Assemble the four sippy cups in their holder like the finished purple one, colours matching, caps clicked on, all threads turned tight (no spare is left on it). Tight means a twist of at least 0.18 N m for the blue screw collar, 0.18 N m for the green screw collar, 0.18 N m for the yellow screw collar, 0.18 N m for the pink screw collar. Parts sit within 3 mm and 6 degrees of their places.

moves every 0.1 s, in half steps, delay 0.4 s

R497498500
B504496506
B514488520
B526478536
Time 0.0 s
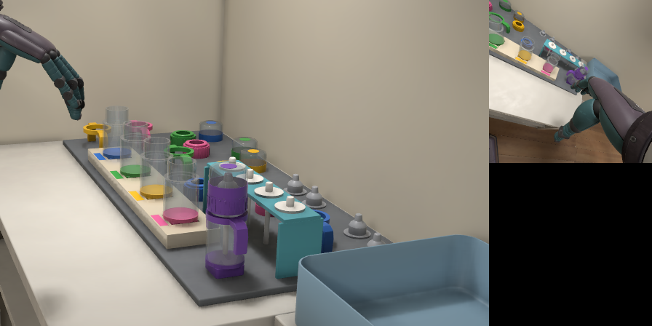C517 R430567527500600500597500525096t515488623i521606624m504606625r487607622l472604602e372441549

R507504497 B534471547
B536469549
B530474542
B519484527
hold
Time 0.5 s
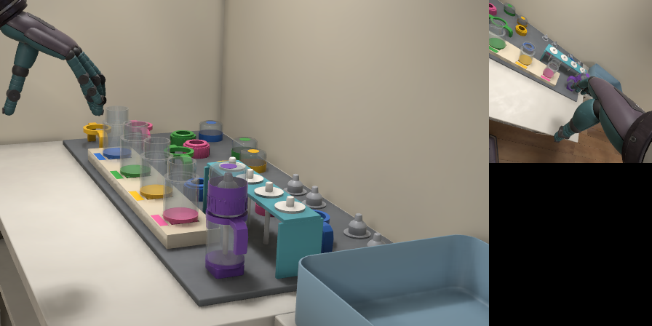C517 R440567531500600500595500532096t515488623i521606624m504606625r487607622l472604602e378441549

hold
hold
hold
hold
hold
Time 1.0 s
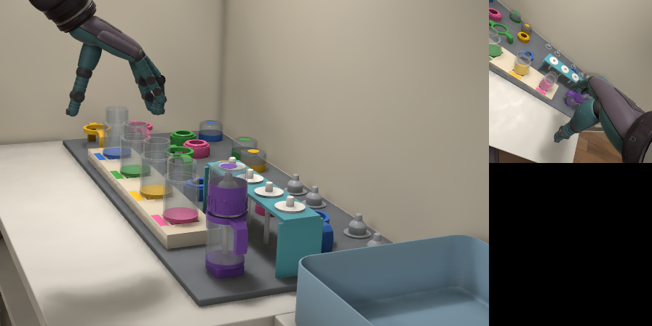C517 R456567538500600500591500542096t515488623i521606624m504606625r487607622l472604602e394441550

hold
hold
hold
Ri501500500r500495501
Rm501500500r500472499l501485506
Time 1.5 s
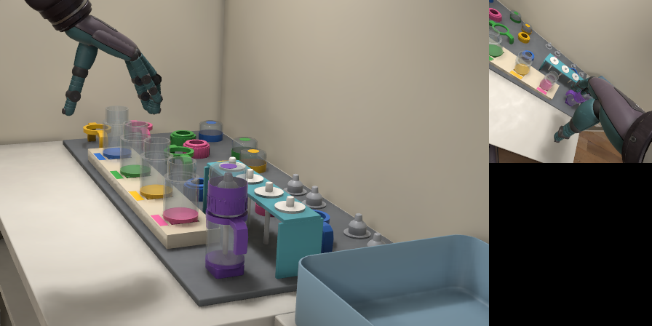C517 R455567538500600500591500542096t515488623i521606624m504606625r487607622l472604602e394441550

Ri502500500m502500500r501440477l505454502
Rr502440452l507436478
Rr504464447l506451454
Rl504479458
Rr500500487l501499476
Rl500501492
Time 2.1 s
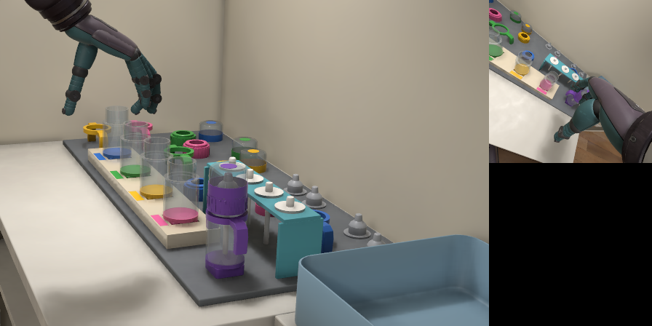C517 R455567538500600500591500542096t515488623i523605624m505606625r485561612l473574609e394441550

R507498502500502500500t500509501i501492501m500491500r500500499
R529492507500508500500t500511501m500489500l501500498
R558486518500516500500t500508501i500493501m500495500
R590478525500524500500t500502500
R610472535500530500500t500507501i500496500m500497500r500500499
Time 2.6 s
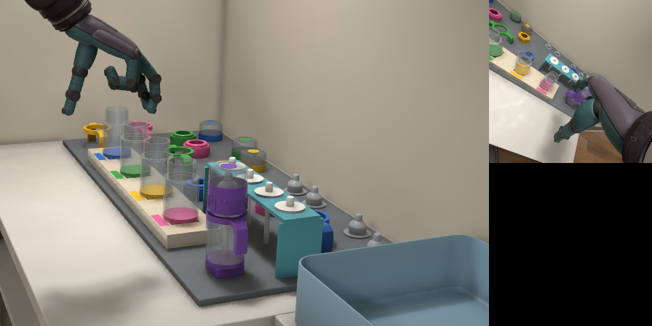C517 R455567538500600500591500542096t515488623i523605624m506606625r490540567l478539561e394441550

R622470538499534498500t500501500i500498500m500498500
R625468538499536498500t500508501i500498500m500496500
R627468537499536498500t500497500i500501500m500499500
R627468537500536497500
R627468537500536497500t500496499
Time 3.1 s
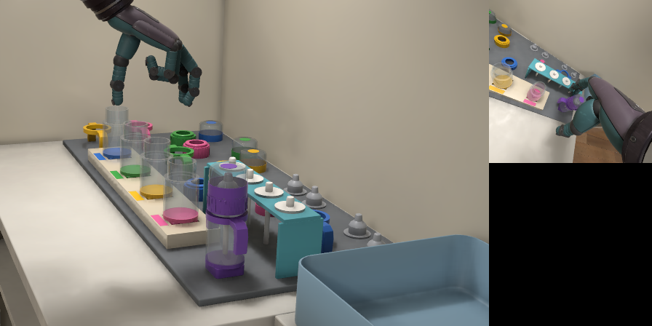C517 R473563543499600500596501527081t515500625i524595626m506597625r490540566l479539559e397442554

R625468538502536499500
R625466538500536500500
R620468537499536498500e552604587
R604474534499532498500
R590480525500528497500e545602546
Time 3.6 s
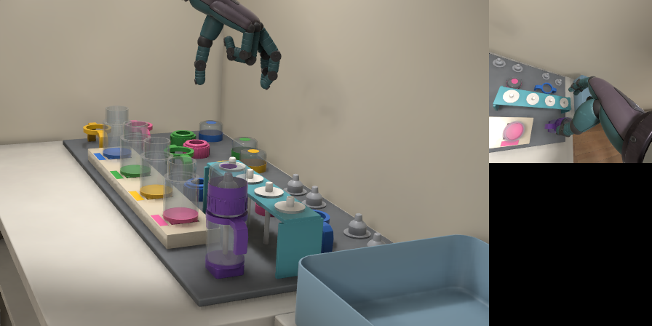C517 R502557551499600500600501499082t515499625i524595626m506595625r490540566l479539559e406452573

R567488516502522499500e541620551
R546494509502514499500e534634555
R528496506500510497500e530652553
R516496510500504497500e520636538
R509496511e512590518
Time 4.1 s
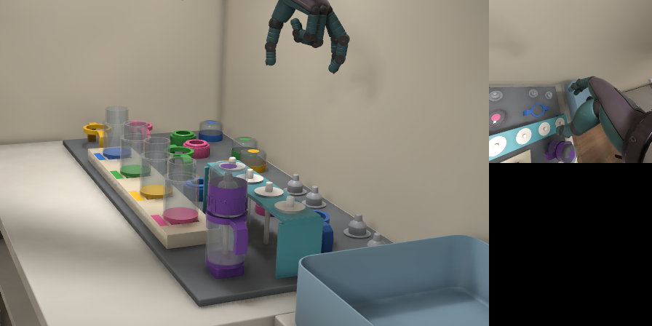C517 R527551559499600500597501475082t515499624i524595626m506595625r490540566l479539559e418475591

Re505538503
hold
R496498495500500500500
hold
R497498497
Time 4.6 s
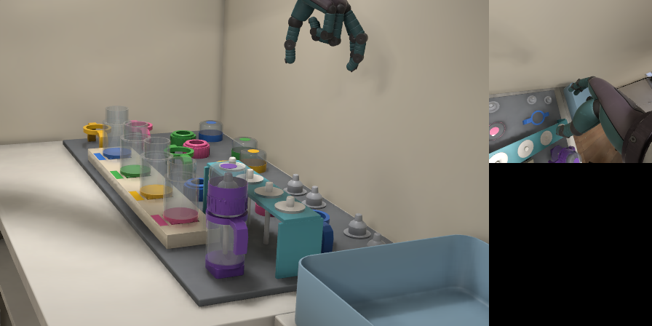C517 R532551561500600500595500470082t515499624i524595626m506595625r490540566l479539559e424503601

R500498497502498499500
R503500495500494497500
R507500489501490494500
R512502486504488492500
R516502482504486489500e508480481
R521502478504482486500e508474475
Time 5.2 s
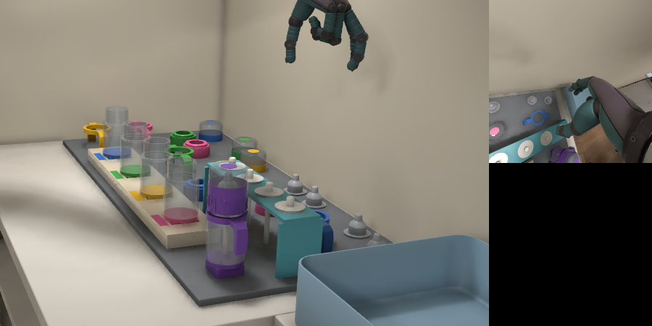C517 R532551561500600500596500470082t515499624i524595626m506595625r490540566l479539559e424504601

R524498476503480482500e509470472
R526496469501482479500e511470468
R526496466498482476500e509468467
R527494457496486473500e510466464
R525492452493488469500e509462460
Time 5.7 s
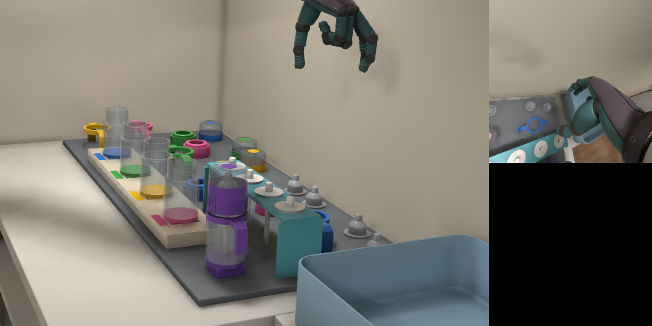C517 R537551558508600503598493481082t515499624i524595626m506595625r490540566l479539559e425501598

R523490446489494470500e507460458
R519492441487498472500e504456453
R515498439484504474500e503454449
R508508437485512481500e505456442
R504522448490518488500e504460438
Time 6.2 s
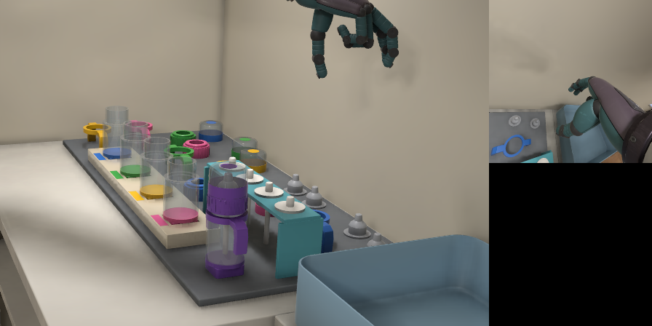C517 R544550549527596502596473494082t515499624i524595626m506595625r490540566l479539559e427493590

R502530465496522495500e506466437
R500532484503524500500e504470438
R497526500505524503500e501472440
R494520512508524507500
R489514519507522512500
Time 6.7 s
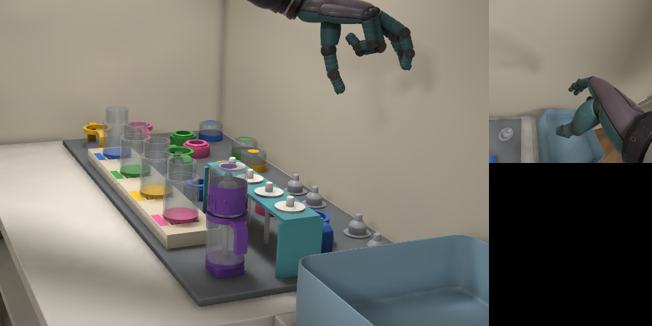C517 R548552536542590491590458490082t515499624i524595626m506595625r490540566l479539559e428483578

R485504530507518515500e494476448
R482496538507514518500e492478455
R476490550508510522500e491480463
R471486557508506527500
R468482562510502528500
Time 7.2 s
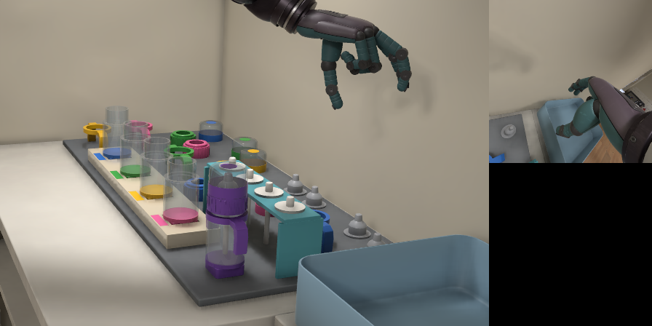C517 R547558537535593488589463472082t515499624i524595626m506595625r490540566l479539559e428476565

R465480562511498527500
R465480559510496525500
R469478553510494522500
R472482545509492518500
R478484536508492514500
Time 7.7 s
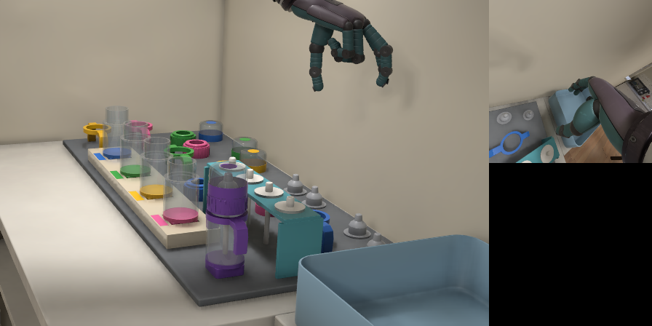C517 R541555549516598492592482464082t515499624i524595626m506595625r490540566l479539559e426471556

R483486524505494509500
R488490514
hold
R497498503501500502500
hold
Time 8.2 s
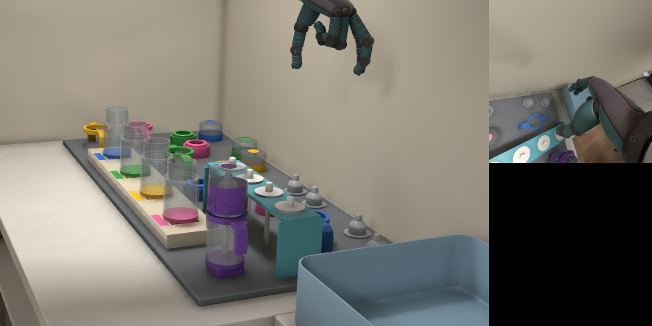C517 R534552560502600499595498469082t515499624i524595626m506595625r490540566l479539559e424468552

hold
hold
hold
hold
R494498499
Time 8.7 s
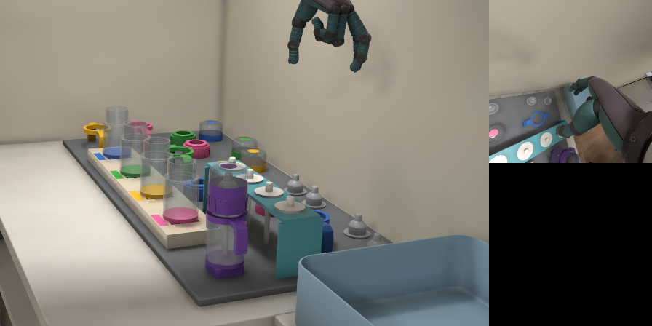C517 R534551561500600500595500469082t515499624i524595626m506595625r490540566l479539559e424468552

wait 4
R497502500
R497510500e503514497
R497522500e503526497
R497534500e502540499
R499544498e500548500
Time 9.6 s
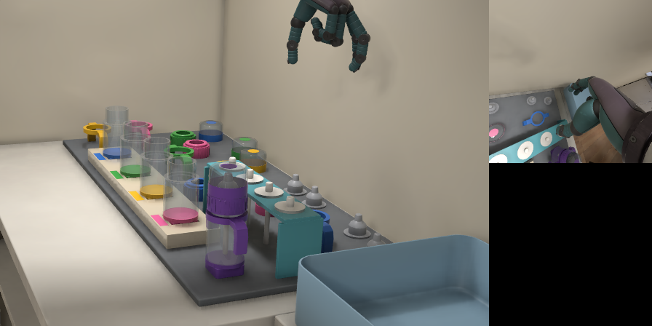C517 R533551561500600500595500469082t515499624i524595626m506595625r490540566l479539559e424468552

R497554500e503554500
R497560500e504556502
R497556500e504554502
R497550500e501552502
R497546500e501552502
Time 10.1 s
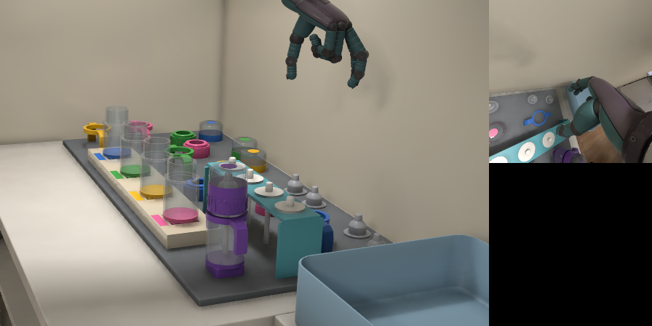C517 R533558561500600500595500469082t515499624i524595626m506595625r490540566l479539559e424474551

R497546500e501552502
R499546498e500552500
R499546498e502552499
R497546500e502552499
R497548500e501552502
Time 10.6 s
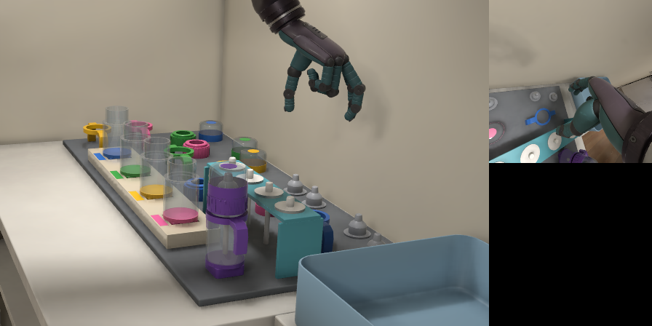C517 R533571561500600500595500469082t515499624i524595626m506595625r490540566l479539559e424485551

R497550500e501552502
R497548500e501552502
R497546500e501552502
R497548500e503554500
R497550500e503554500
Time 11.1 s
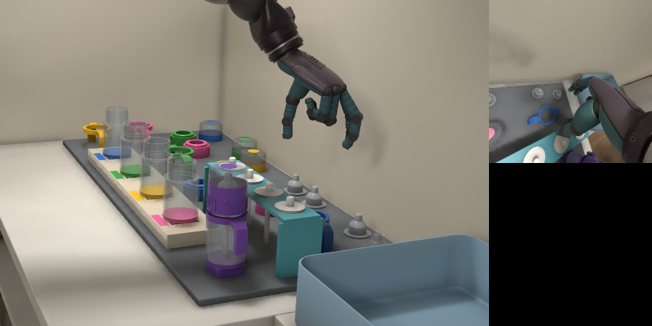C517 R533582561500600500595500469082t515499624i524595626m506595625r490540566l479539559e424497551

R499548498e503554500
R499550498e503554500
R499546498e501552502
R498548501e501552502
R498546501e500550500
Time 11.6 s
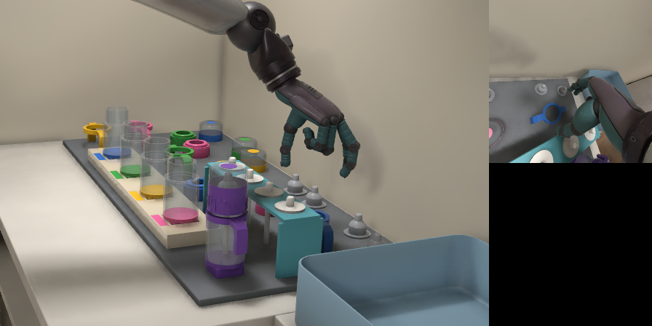C517 R533594561500600500595500469082t515499624i524595626m506595625r490540566l479539559e424508551

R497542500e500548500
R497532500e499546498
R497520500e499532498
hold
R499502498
